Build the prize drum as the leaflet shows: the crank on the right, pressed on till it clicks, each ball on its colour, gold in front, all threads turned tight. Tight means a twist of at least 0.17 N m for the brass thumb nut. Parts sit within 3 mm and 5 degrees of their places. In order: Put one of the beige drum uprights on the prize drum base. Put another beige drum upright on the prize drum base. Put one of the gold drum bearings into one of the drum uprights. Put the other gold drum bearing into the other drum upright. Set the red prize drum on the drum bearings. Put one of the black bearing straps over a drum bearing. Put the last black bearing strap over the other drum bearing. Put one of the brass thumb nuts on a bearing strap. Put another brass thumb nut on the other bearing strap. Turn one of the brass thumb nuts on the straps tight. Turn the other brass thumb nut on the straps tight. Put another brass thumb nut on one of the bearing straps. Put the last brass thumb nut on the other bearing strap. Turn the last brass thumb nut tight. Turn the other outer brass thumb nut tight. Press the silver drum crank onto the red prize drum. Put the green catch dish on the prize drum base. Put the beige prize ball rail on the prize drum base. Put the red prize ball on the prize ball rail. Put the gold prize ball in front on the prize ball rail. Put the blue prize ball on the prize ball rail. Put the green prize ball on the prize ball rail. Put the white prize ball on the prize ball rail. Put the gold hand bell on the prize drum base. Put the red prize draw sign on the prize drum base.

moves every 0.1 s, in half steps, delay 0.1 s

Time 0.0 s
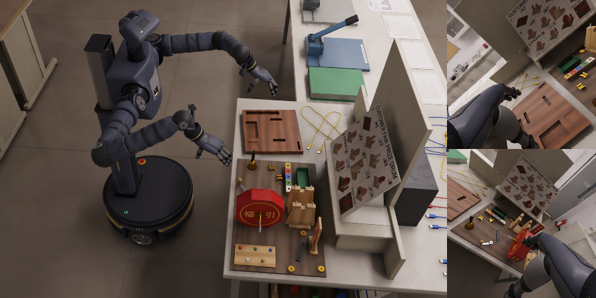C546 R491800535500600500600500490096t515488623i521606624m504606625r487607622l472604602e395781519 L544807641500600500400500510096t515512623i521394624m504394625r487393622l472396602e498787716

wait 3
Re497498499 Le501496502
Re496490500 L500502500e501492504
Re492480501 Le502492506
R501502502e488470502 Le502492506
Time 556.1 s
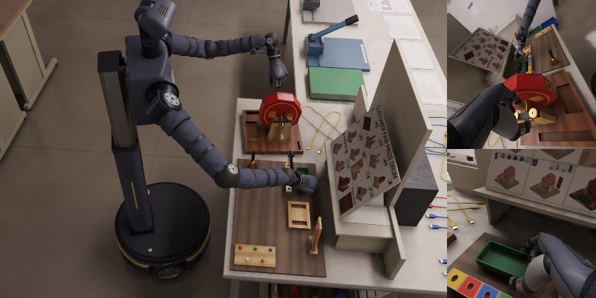C546 R593868559503589546600500495036t515511624i515580625m506543575r490540566l478539560e504790504 L562822670499600500463500593017t515476624i515431625m506456574r490460565l479461559e483795707

Rt501512499i502488499m500500497r500500498l501501498
Rt501520498i502480497r500500497
Rt501523497i502478496m500500497r500500497l501500497
Rt501525496i502476495m500500497r500500497l501500498
Rt502525496m500500497r500500497l500500498
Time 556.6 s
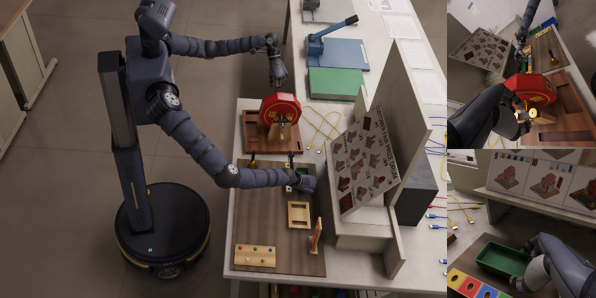C546 R593868559503589546600500495033t515513624i515578625m506543572r490540563l479540557e504790504 L562822670499600500463500593017t515476624i515431625m506456574r490460565l479461559e483795707

Rm500500497r500500497l500500498
Rm500500497r500500497l500500498
hold
R500496500m500500497r500501497l500501498
R500490500
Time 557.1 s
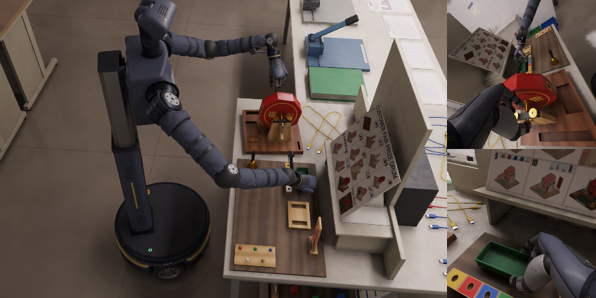C546 R593868559503589546600500495033t515513624i515578625m506544567r490540559l479540554e504790504 L562822670499600500463500593017t515476624i515431625m506456574r490460565l479461559e483795707

R498476501m500500497l500501498
R497456503
R488438509m500501498r499501499l500501499
R473428519
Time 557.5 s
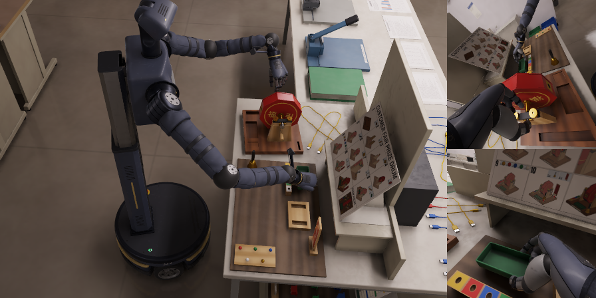C546 R592863560503589546600500495033t515513625i515578625m506544564r490541557l478541552e503788502 L563822670499600500463500593017t515476624i515431625m506456574r490460565l479461559e483795707

R455430534501498502500
R440438546r500502499e481478471
R430446552
R425448556501500502500
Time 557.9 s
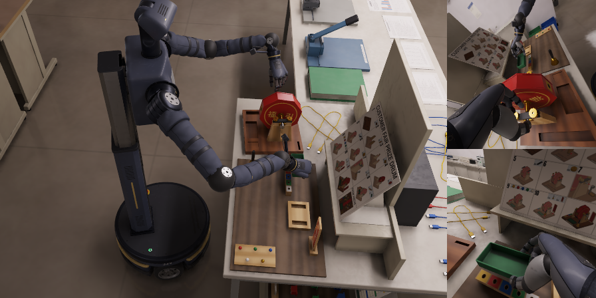C546 R583848566502589546600500495033t515513625i515578625m506545563r490542556l478542551e499783494 L562822670499600500463500593017t515476624i515431625m506456574r490460565l479461559e483795707

R425450556501498504500
R427448555501498504500
R425452556
R425456558501498504500
